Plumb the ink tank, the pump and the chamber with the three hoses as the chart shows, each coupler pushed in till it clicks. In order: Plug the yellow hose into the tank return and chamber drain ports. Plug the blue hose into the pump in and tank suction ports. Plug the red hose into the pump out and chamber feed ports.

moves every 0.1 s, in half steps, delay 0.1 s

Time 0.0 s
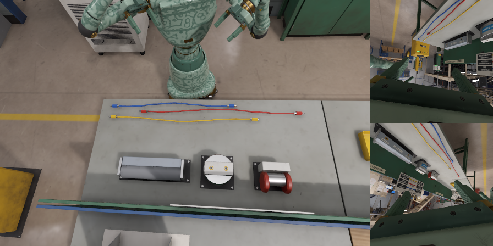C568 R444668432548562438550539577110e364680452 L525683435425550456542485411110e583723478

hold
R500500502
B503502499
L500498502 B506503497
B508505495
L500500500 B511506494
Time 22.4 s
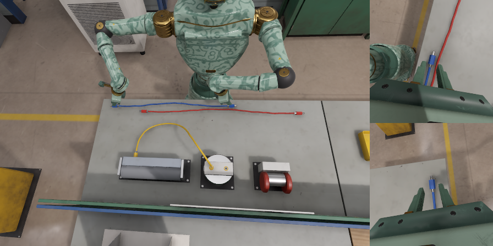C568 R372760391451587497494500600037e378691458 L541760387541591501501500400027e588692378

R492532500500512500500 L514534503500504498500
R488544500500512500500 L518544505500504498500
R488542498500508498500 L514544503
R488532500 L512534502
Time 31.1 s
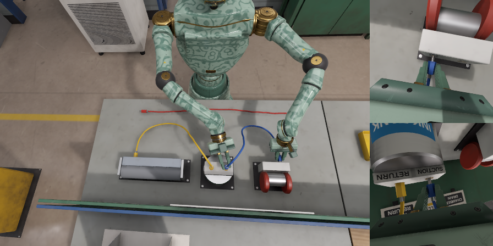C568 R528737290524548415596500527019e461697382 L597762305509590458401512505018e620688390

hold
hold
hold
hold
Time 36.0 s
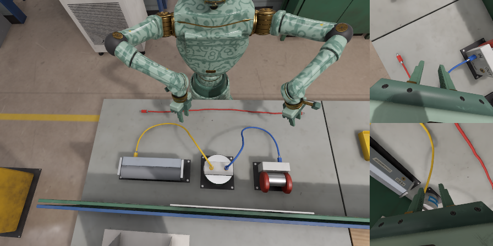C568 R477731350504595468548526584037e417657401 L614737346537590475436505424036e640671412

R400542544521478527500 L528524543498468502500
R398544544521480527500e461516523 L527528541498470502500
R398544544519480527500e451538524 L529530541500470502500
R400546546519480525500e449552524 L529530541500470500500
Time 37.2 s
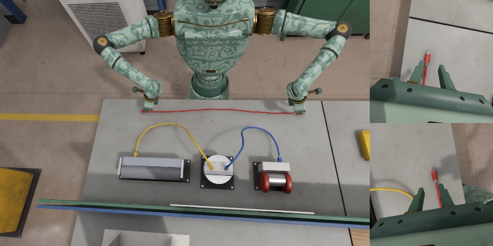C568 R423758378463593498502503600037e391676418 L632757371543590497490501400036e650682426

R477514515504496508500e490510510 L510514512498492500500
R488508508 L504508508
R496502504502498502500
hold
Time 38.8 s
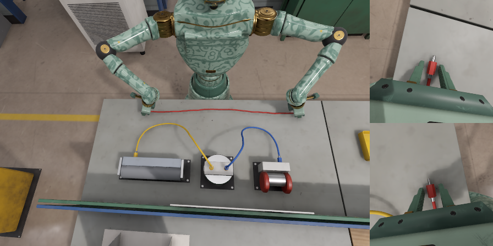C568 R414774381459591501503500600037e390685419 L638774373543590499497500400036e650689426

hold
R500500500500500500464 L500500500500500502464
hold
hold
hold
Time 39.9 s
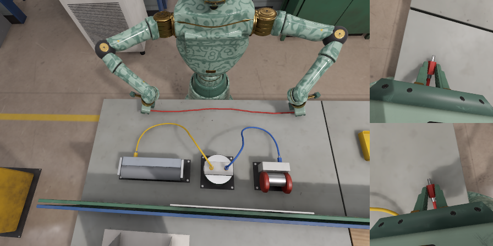C568 R415769380459591500502500600019e389683420 L637769372542591498496500400018e651688428

R509414482500484500500 L487412482500516500500
R511404470498476500500 L485404471498524500500
R513408460498468498500 L483408461498532502500
R514416453498464498500 L480416453498536502500
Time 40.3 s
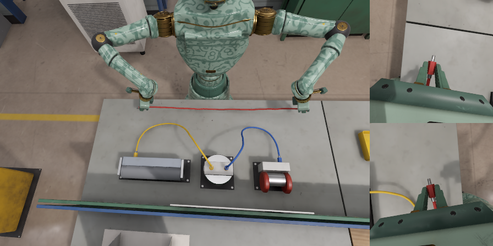C568 R417752376460592494489502599019e389676423 L635752368541591492482499402018e652685431

R516424451498462498500 L478422451498540502500
R518426451498462498500 L476426449498540502500
R520428451498462498500 L474428449498538504500
R522430449498462496500 L470430449498538504500e489468484
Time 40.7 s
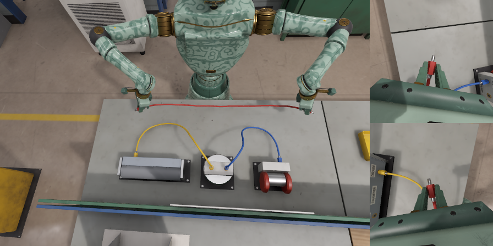C568 R421735365465592481459503591019e390668424 L629735357534592479453497412018e650680429

R526436449496462496500 L468436449496540504500
R528442451496462496500 L466442451496540504500
R530454449496462498500 L462456453496538504500
R534468449498462496500 L458468453496538502500
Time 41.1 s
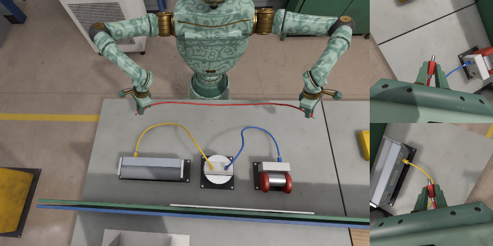C568 R426724355473592472439506579019e392664423 L623724347525592470433494426018e648675426

R540488453498462496500 L450488456498540502500
R548504454496462496500 L441502460498540504500
R561518458496462496500 L433516464496538504500
R571528459496462496500 L425528465496538504500
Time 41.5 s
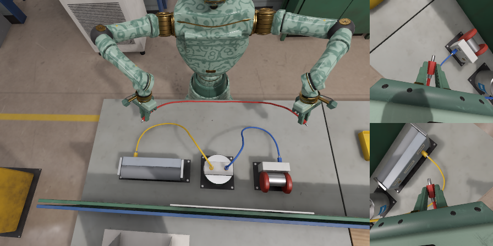C568 R437722344485592464418509556019e396663416 L610722337513592462413492451018e644673418

R579538461496460496500 L417540465496540504500
R583548461498460496500 L413548465498540504500
R585556461498462496500 L413556463498540504500
R579566457496464496500 L415564461498538506500
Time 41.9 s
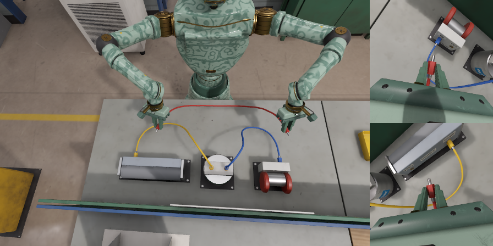C568 R453732335497592460406511531019e404668406 L593732330500591459403490477018e638676408

R566576452496466496500 L426576459496534506500
R550584450498472496500 L440584458496528504500
R534586455498478496500 L459586461498522502500
R523582463498484498500 L473582467498516502500e467536465
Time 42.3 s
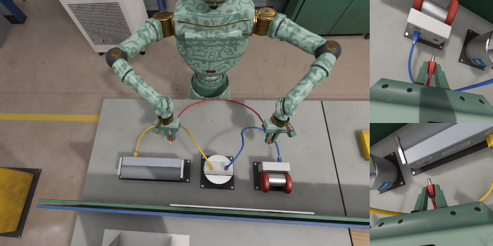C568 R464748325507591459401513511019e412678397 L580748320489590459401487498018e630683398

R515570473498490498500 L483572475498510502500
R509556480498494498500 L489558480498506500500
R505540486 L495542486
R502528492498498500500 L500528492500502500500
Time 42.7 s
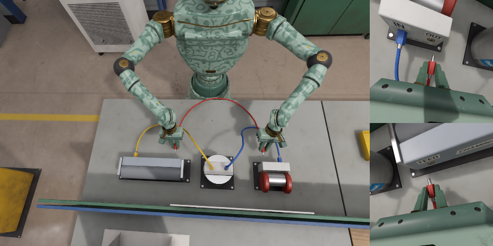C568 R467760320510590459401514506019e415685393 L577760316486590459401486504018e626688394

R502514498 L500514496
R500504500
hold
hold
R496500496 L504500496
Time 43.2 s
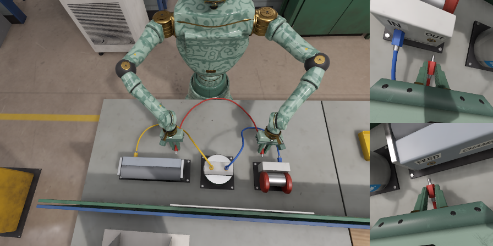C568 R467762319511590458401514505019e417687393 L577763315486590459401486505018e625691393

R492498490502500500500 L508498490
R489498484502498500500 L509498484
R487498482 L511498482
R487498482 L511500482
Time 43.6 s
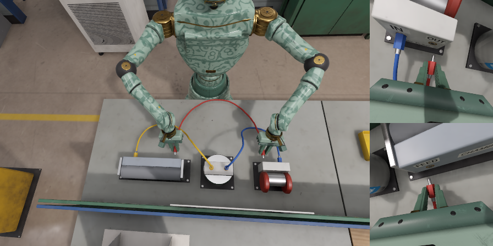C568 R465762316511591459401514504019e417688392 L578763312486590459401486505018e624691392

R489498484 L509498482
R493498484 L503498484
R497498484 L501498484
R499498484 L499498486
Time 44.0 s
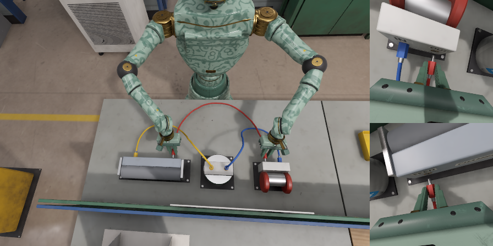C568 R463762313511591459401514504019e419689391 L580763308486590459401486505018e621692391

R499498486 L499498486
R499498486 L499498486498500500500
R500498488 L501498484
R500500490498500500500
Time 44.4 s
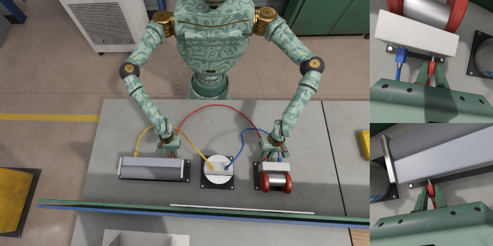C568 R463762310511591459401514504019e421690390 L580763307485590460401486505018e619693390

L501498484
hold
hold
L502498492
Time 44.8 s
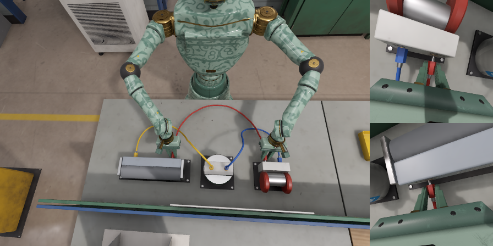C568 R463762310511591459401514504019e421690390 L580763307485591460401486505018e619693390

L502498498496500500500
R500500494 L500498500
hold
hold
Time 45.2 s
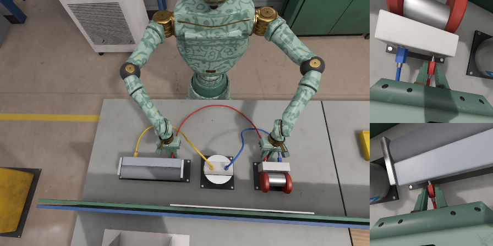C568 R463762310511591459401514504019e421690390 L580763307485590459401486505018e620692390

hold
L502500498
L502500496
hold
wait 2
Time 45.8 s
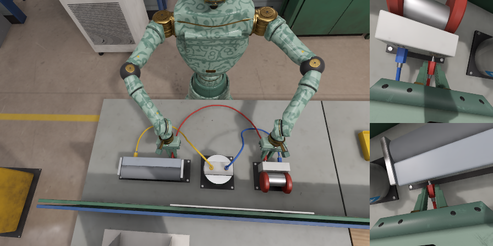C568 R463762310511591459401514504019e421690390 L580763307485590459401486505018e620692390

L500500494
L502500494
hold
L502500496
hold
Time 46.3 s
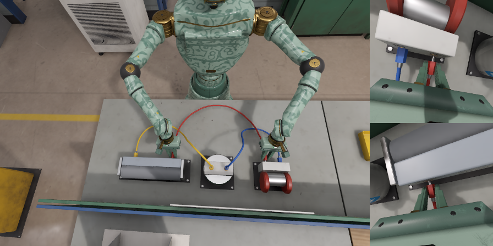C568 R463762310511591459401514504019e421690390 L580763307485590459401486505018e620692390

L502498494
hold
L500498494
L498500494
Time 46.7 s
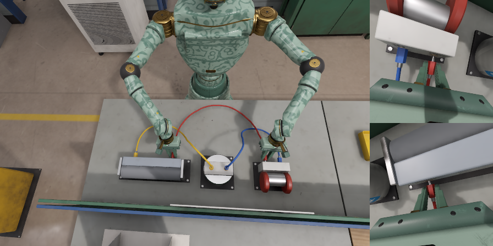C568 R463762310511591459401514504019e421690390 L580763307485590460401486505018e620692390

hold
L500502494
L500502496
L500504496
L500504494
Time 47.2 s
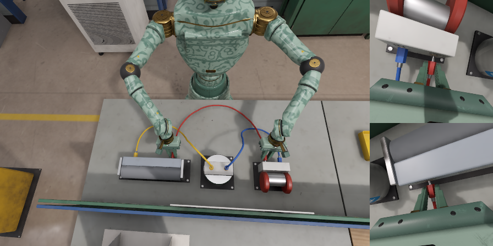C568 R463762310511591459401514505019e421690390 L580763307485590459401486505018e620692390

L502504494
L504502496
L506502496
L506500494
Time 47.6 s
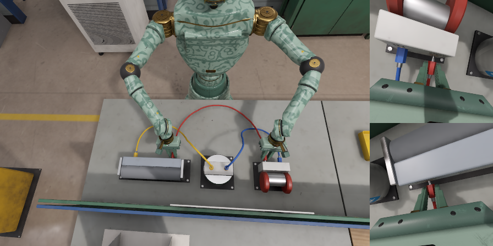C568 R463762310511591459401514504019e421690390 L580763307485590459401486505018e620693390

hold
L506498494
L508496494
L506494494
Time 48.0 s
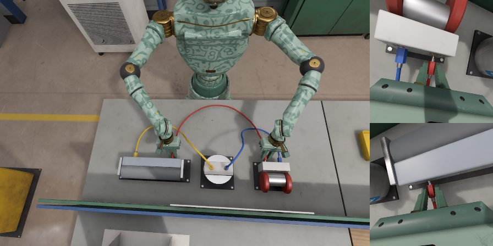C568 R463762310511591459401514504019e421690390 L580763307485590460401486505018e620692390

L500494494
L494496494
L492496494
L490496494
